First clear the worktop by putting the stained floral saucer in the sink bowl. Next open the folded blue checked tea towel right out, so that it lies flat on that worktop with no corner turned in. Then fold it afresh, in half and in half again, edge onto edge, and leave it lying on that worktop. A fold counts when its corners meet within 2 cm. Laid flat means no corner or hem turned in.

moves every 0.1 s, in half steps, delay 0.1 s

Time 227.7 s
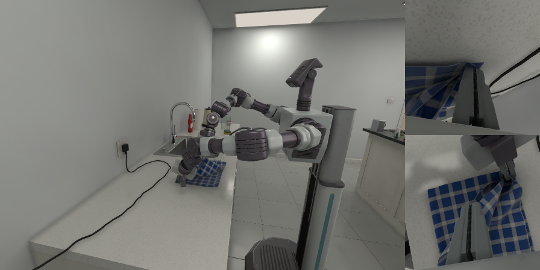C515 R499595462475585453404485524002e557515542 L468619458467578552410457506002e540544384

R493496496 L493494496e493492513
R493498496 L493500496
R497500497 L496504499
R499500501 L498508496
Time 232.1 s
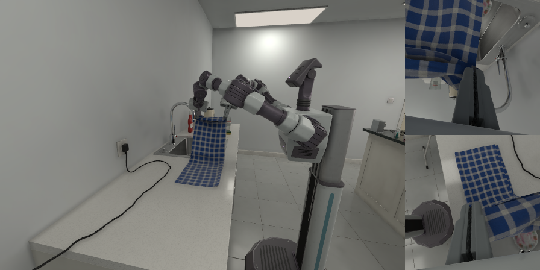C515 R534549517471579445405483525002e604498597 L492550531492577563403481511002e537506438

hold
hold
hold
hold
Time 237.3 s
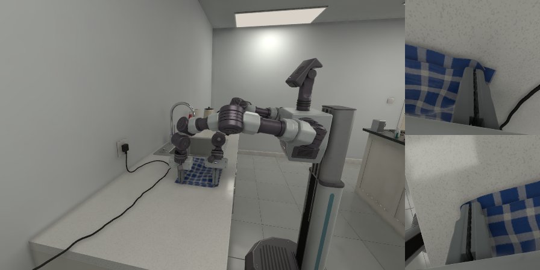C515 R515620442492593463402499520002e553529518 L473620454498599511402496518002e529530421

hold
R501498499 L503498497490500499500
R500496497 L502496491482500499500
R501498496 L501496487476500502500
R500500494 L501498484475500504500
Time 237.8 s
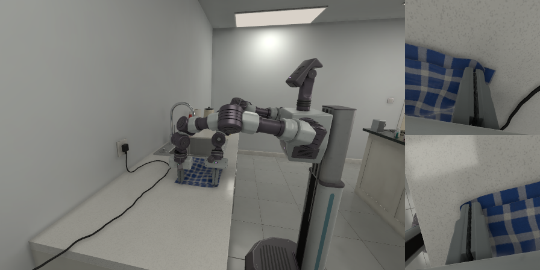C515 R515620442492593464402500520002e553529517 L473620453498600505402497518002e529530425

R501504493 L499502486480500504500
R501506496 L501504493489500503500
L504506496
L504504498
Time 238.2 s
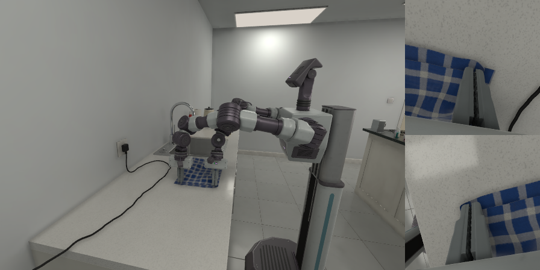C515 R515620441492593463402500520002e553530516 L472620451496600493402498519002e529530431

hold
hold
hold
L503500500
L503496500501500499500
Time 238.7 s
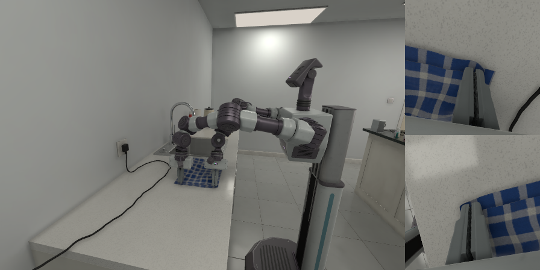C515 R515621441492593463402499520002e553530516 L472621451496600493402497519002e529530431

L503494500504500498500
L506492500504500498500
hold
hold
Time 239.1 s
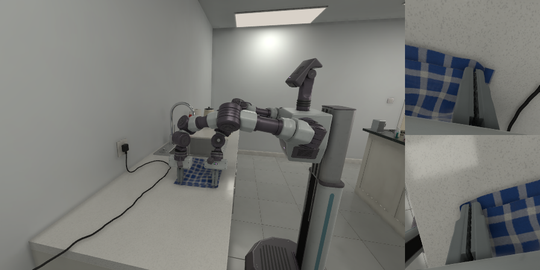C515 R514621441492593463402500520002e553530516 L472620451497600495402498519002e529529430

hold
L503498503
hold
hold
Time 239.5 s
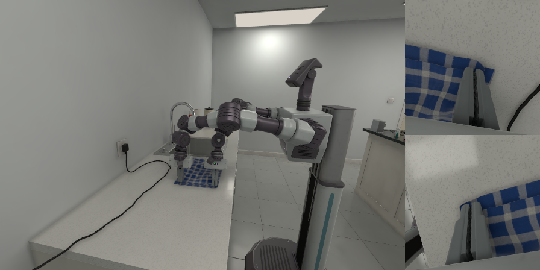C515 R514621441492593463402499520002e553530516 L472620451497600495402498519002e529529430

L499496501506500500528
L492492503511500502500
L489490503513500504500
L490490505512500505500
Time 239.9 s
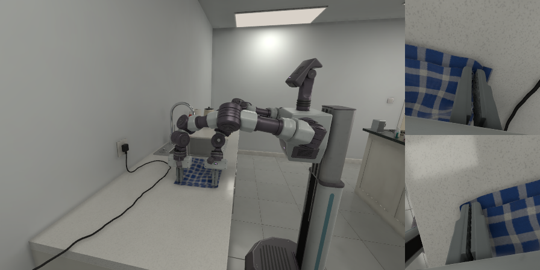C515 R514621441492593463402500520002e553530516 L471619451496600498402497519009e529529429

L495494506509500502500
L500496503
hold
hold
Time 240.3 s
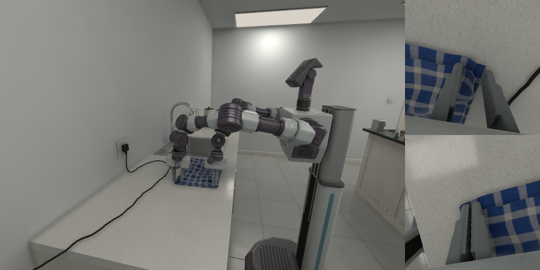C515 R514621441492593463402499520002e553530516 L469618452495600504402494518030e529529426

L509484502503500500526
L512470505507500498500
L518458513508500497500
L524458524511502494500
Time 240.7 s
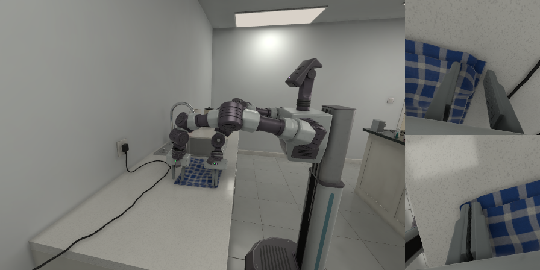C515 R514621441492593463402500520002e553530516 L470615452495600507402494518040e529528424

L532466545515502492500
L542478561517500491500
L547490570517500491500
L545496569517500491500
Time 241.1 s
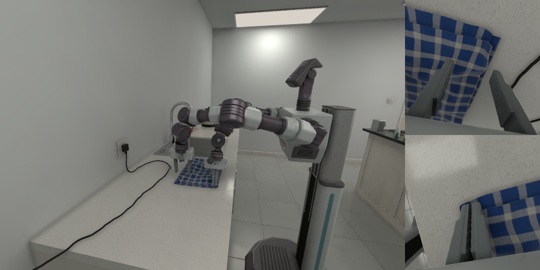C515 R514621441492593463402500520002e553530516 L476609461500599517402497518056e530525422

L539510555
L530520538506500497500
R503498500 L519528520
R503498497500502500500 L509528505
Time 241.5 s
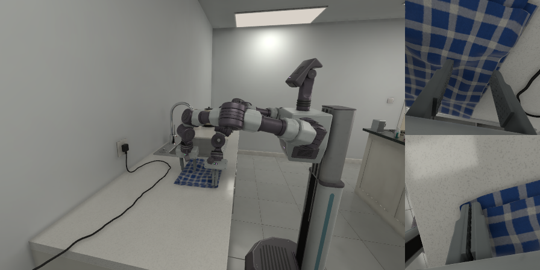C515 R514621441492593463402500520002e553530516 L482611471504597523402500518056e530527420

R501498496 L506528497
R501498496 L501524493
R503498497 L501520493
R503498497 L501516493
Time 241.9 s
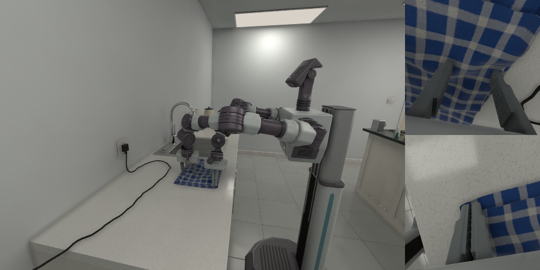C515 R514621440492593464402500521002e553530515 L482617470504597523402500519056e529531419

L503508497
hold
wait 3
R501500501 L501500499
R501502501 L501500496
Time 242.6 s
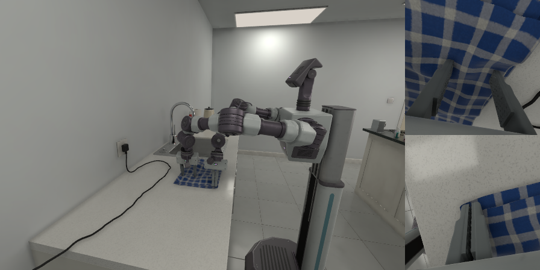C515 R514621439492593464402500521002e553530514 L482619470504597524402500519056e529532418

R503504503 L500498489
L498498482499500499500
L495498476496500499500
L493500472493502502500
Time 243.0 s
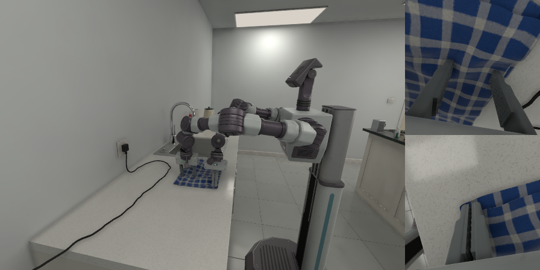C515 R514621439492593463402499521002e553531514 L482619468504597523402500519056e529532418

L492500471493500502500
L492500468493500502500
L493500469492500500500
L493500469490500502500
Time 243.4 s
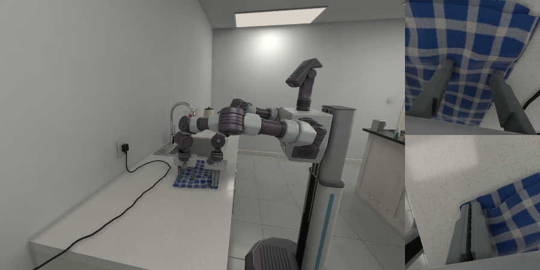C515 R514621439492593463402499521002e553531514 L480619463504598520402500519056e529531418

L492498473492500503500
L490500475493500502500
L490500475493500502500
L490500475492500500500
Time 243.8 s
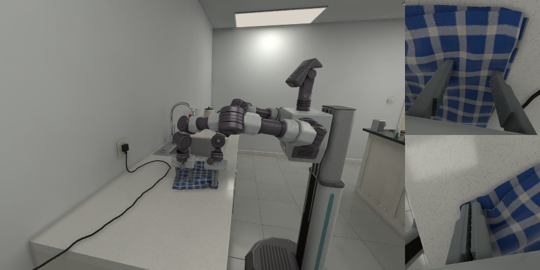C515 R514621439492593463402499521002e553531514 L477619456503599514402500519056e529531419

L492500479493500502500
L494500483493500502500
L498500490
hold
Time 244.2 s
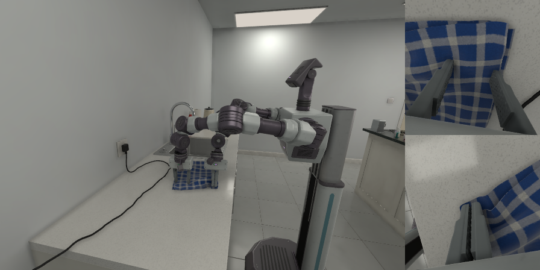C515 R514621439492593463402499521002e553531514 L475619451502600509402500519056e529531421

hold
hold
L503488500500498500490
L503478497501496501490e503484503
L498462487502490504490e507474490
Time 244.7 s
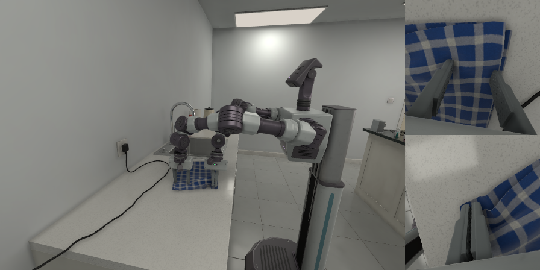C515 R514621439492593463402499521002e553531514 L475619451502600509402500519053e529531422

L496454475502484507500e507476474
L488460459503476508500
L484476450505472507500
L481492450505472507500
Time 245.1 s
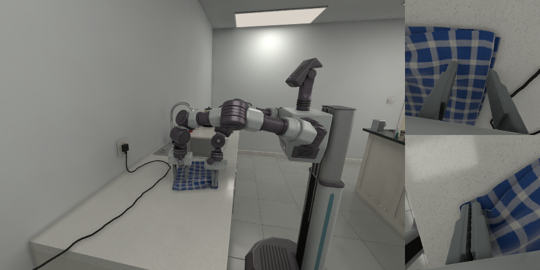C515 R514621439492593463402499521002e553530514 L473611446497599510400496509043e531525415

L481500458503476506500
L492504476502484504500
L497500492
hold
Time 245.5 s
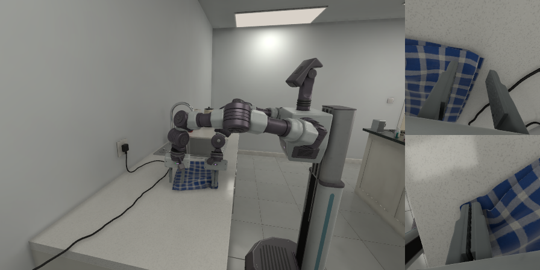C515 R514621439492593464402499521002e553530515 L469611437492599512401493492043e532527408

L503498503
hold
hold
L504496493508500500526
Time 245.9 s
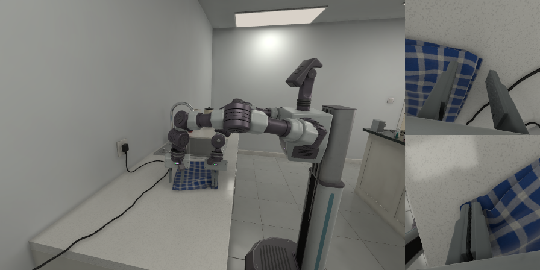C515 R514621439492593463402499521002e553530515 L469611437491599511401492492043e532527408

L504494484517498499500
L503492473525496499500
R503502500 L502492469531494499500
L502496472534494499500
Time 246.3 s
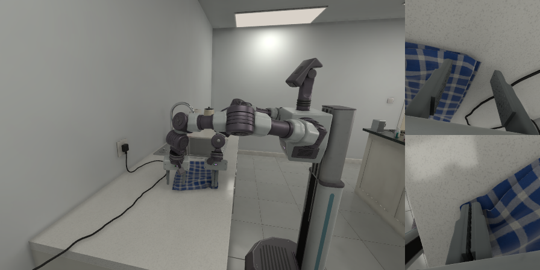C515 R514621439492593463402499521002e553530514 L469610435492597521401494490059e534528402

L502504477534496499500
L502508483535498500500
L504512484535498500500
L504510484531498499500
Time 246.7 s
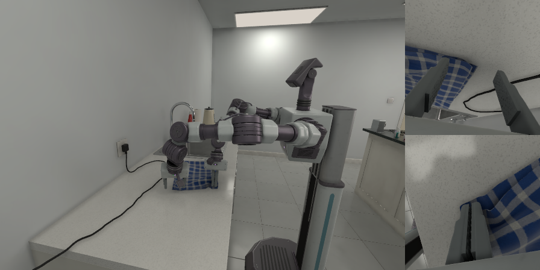C515 R514621439492593464402499521002e553531514 L468611429491589546401498486069e537534391

L504508487524498500500
L503504494513498501500
hold
hold
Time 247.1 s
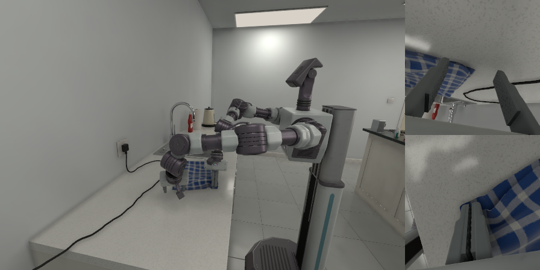C515 R514621439492593464402499521002e553530515 L468613426491581557401500484069e539540385

L504498504500500500500
hold
hold
R503500503 L505496507492500500460
R503498503 L505496515482502499460
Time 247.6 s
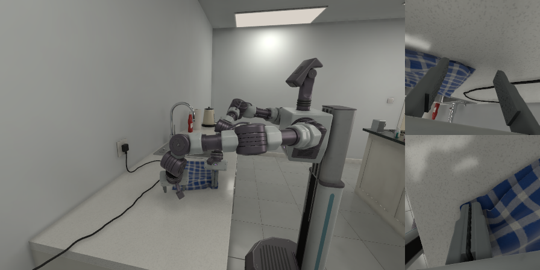C515 R514621439492593463402499521002e553531515 L468613427491581558401500484069e539540385

R503496503499498501500 L507492525470502500460
R503496503 L508494527465502500460
R503494503501494501500 L508494527462502500460
R504494501501490501500 L510496525460502499460
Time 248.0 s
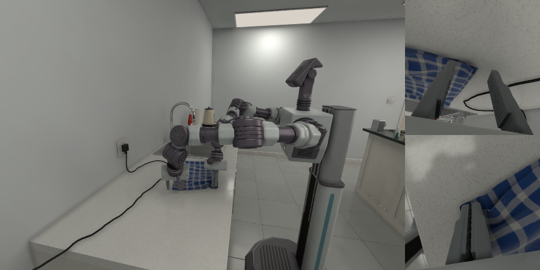C515 R514621439492593463402499520002e553530515 L469612430491590543401498485045e537535390

R504496501503480503500 L512500528462502497463e475470580
R504498501504472504500 L514508526463502496500e478476583
R504496501506470503500 L511512524467502497500
R503496500506476503500 L506514517473502497500
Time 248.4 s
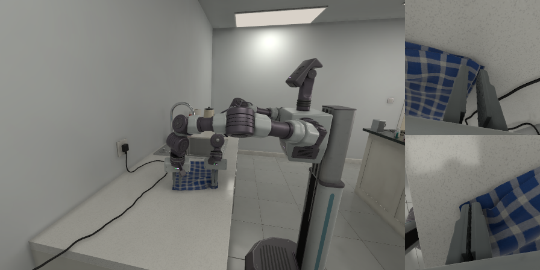C515 R514620439495593464400497508002e554529513 L470613435494598518401496488009e533529403

R503498500501486501500 L502522507480502495500
L496528499487500496500
L494526495491500498500
L496522496
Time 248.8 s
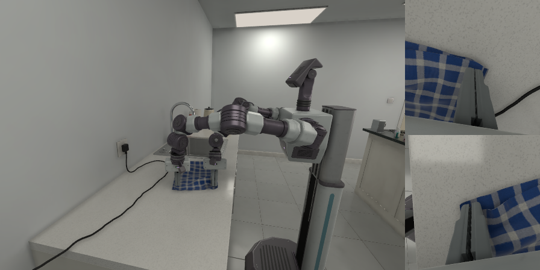C515 R514620439498594466400496496002e555529510 L470617437497600504401497489000e530530416

R504498501 L497516497
L500514497
L500510500
L503506503
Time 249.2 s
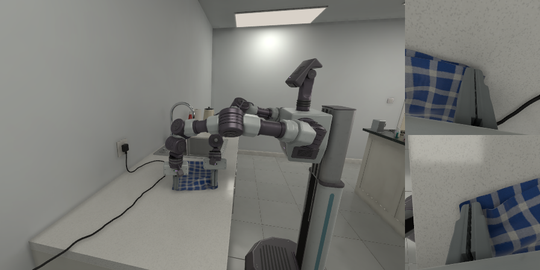C515 R514620439498594465400496497002e555529511 L469622436497600502401498489000e529533419

hold
hold
hold
R509492502503500500534
R516486504506500500500 L504502501
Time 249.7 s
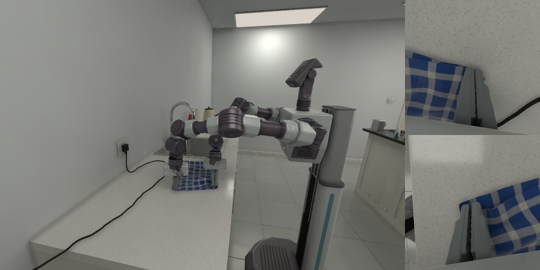C515 R514620439498594465400496497002e555529511 L468622436497600502401497489000e528534419

R519482503506500500500
R519484503506500500500
hold
hold
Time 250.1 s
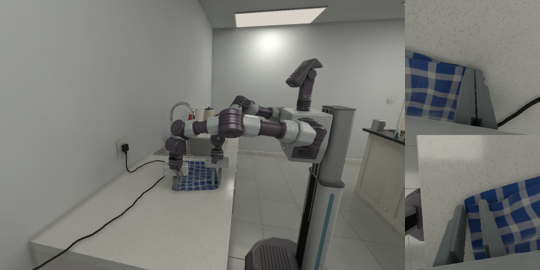C515 R517617440498595469400496497024e556526510 L468622436497600502401497489000e528534419

hold
hold
R503486503497498500500
R502474507494496497500
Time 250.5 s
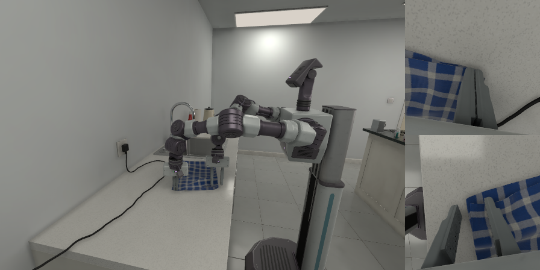C515 R517617440498595469400497497036e556525509 L468622436497600502401497489000e528534419

R495466520494496497500
R489470536494498497500 L504502501
R482478549
R478488556
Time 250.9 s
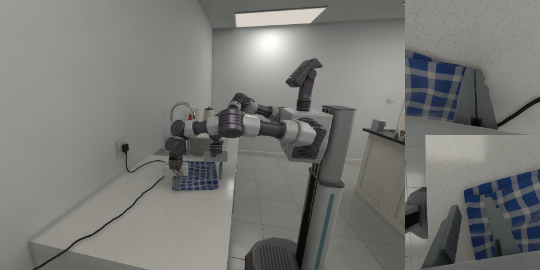C515 R516612443500594466400498495036e556522514 L468622436497600502401497489000e528534419

R482504552
R489516539
R498524520
R502524507
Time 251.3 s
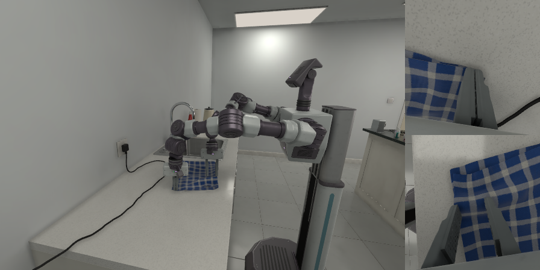C515 R512613453500594466400498495036e554522521 L468622436497600502401497489000e528534419

R503526497
R503522494
R501518493
R503514494
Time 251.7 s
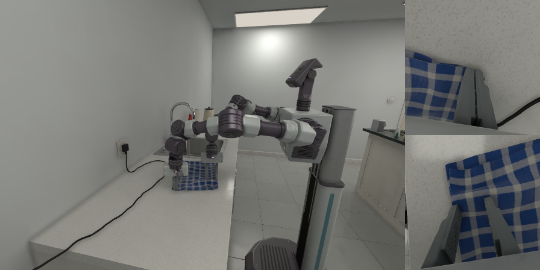C515 R512618452500594466400498495036e554525521 L468622436497600502401497489000e528534419

hold
hold
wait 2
R503496503 L504498501
R503490503 L504494501
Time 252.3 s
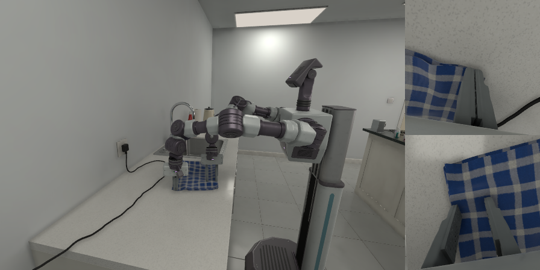C515 R512619451500594466400498495036e553527520 L468622436497600502401497489000e528534419

R503482503 L506486500
R504472501 L506478500
R504456501 L506468497
R504444504 L506464497503500500500
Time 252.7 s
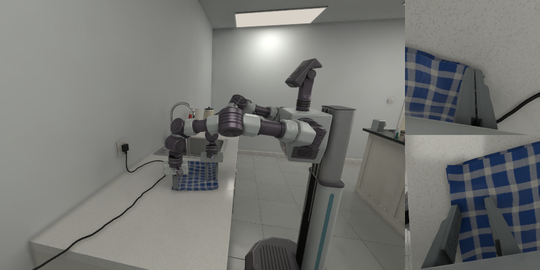C515 R512615451500594466400498495036e554525521 L468620436497600502401497489000e529532419

R510442512499504504500 L505470491511498502500
R519446520499508507500 L505478488523498505500
R527452527498510509500 L505488486533498506500
R530454530498510509500 L505490486537498507500
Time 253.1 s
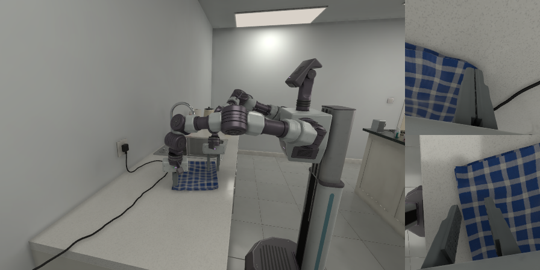C515 R514605454496594465400495498036e556517525 L468614434495599512401497488000e530529412

R530456536499512510500 L504494484538498505500
R532458543499514510500 L504496487540498504500
R535458548499514510500 L504502487541498503500
R536458552499512510500 L502504489540498501500
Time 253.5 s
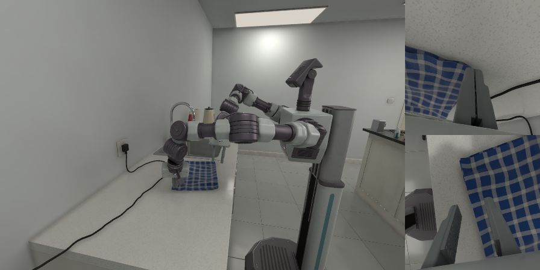C515 R520596461486593465401488507036e559509536 L468614431491592538401497486000e535533395

R533462547500510508500 L502504489534498501500
R527468538499510507500 L504502493527498500500
R517482523 L505502494517498499500
hold
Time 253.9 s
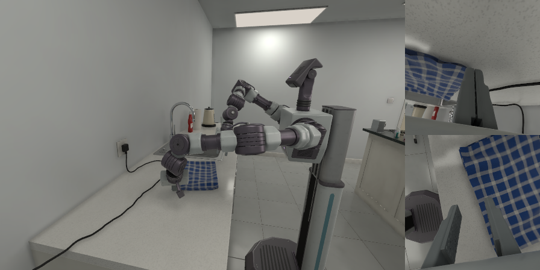C515 R525589470478591465403482515036e564502547 L468615429491582557401500484000e539540386

hold
hold
hold
hold
hold
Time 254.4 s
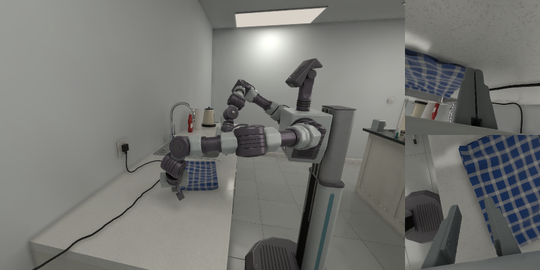C515 R525589470478591466403482515036e565502548 L468615428491581558401500484000e539542385

R506498503 L504496504
hold
hold
hold
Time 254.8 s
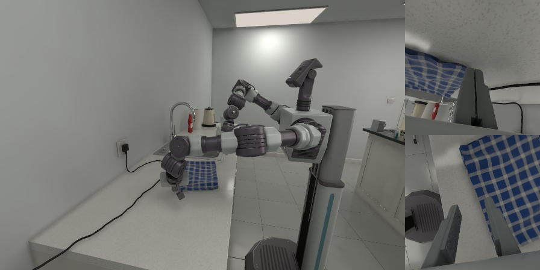C515 R526589470478591466403482515036e565502549 L468615429491581558401500484000e539541385

L504494498500500500540
L503490494500500500540
L502486491500500500540
L504488493500500500540
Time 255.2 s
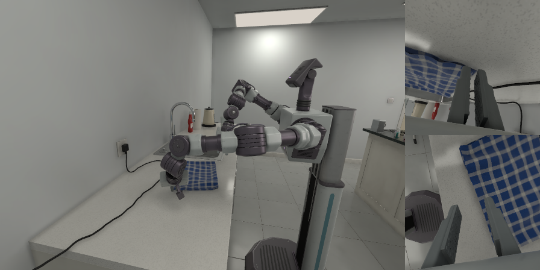C515 R526589470478591466403482515036e565502549 L468614428491581558401500484013e539541385

L504492496500500500540
L504496498500500500540
L504496501500500500534
hold
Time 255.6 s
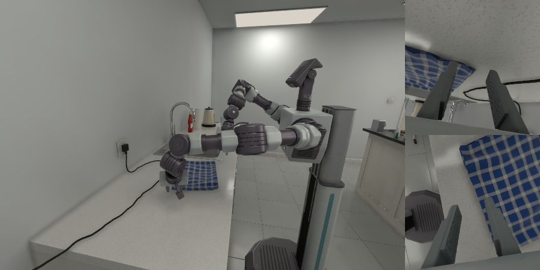C515 R526589470478591466403482515036e565502549 L468613427491581558401500484049e539540386

hold
L504498501
hold
hold
hold
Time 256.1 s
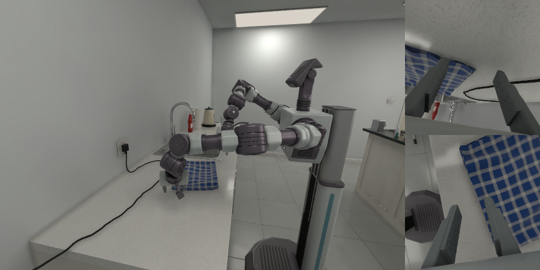C515 R526589470478591466403482515036e565502549 L468613426491581558401500484069e539540386

hold
L504500501
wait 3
R507486510501502501540 L504482496497500503534
R512474522502506504540 L505466488493498505500
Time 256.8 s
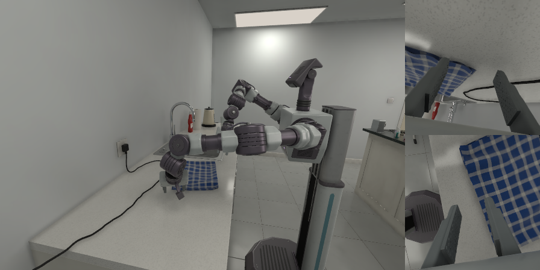C515 R526589470478591466403482515036e565502549 L468613426491581558401500484069e539540386

R518462533502510507540 L508444480488496508500
R525458544502512507540e532464527 L514434473483496509500
R526456551503514508540 L520426464481496512500
R526458554503514508540 L526428454481496512500
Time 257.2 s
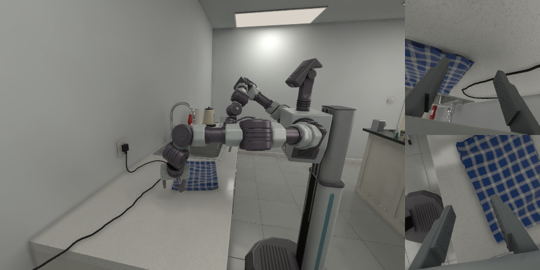C515 R528583476473591468404479520060e570496553 L469604422486584552402495482071e543534381

R526464554505516510535 L532428448479494514500e545452460
R526466557506516508500 L534428445477494514500
R528468558506516508500 L534428445477494514500
R526468557506516508500 L533430446478496512500
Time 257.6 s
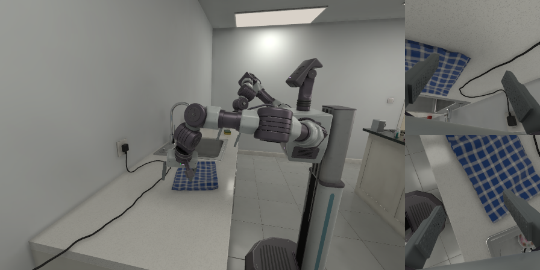C515 R532576485465590473408473528091e578489559 L473592414478589541403484480100e552525372

R520472549505514507500 L528442458482496511500
R516478536503510506500 L521456468486496509500
R509490519 L512476484
R505496507501502501500 L505490494496500502500
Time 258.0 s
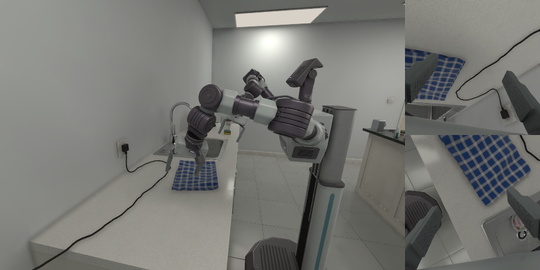C515 R537570496458588480413467537104e586484564 L480578403468591526406472480103e560520367

hold
hold
hold
hold
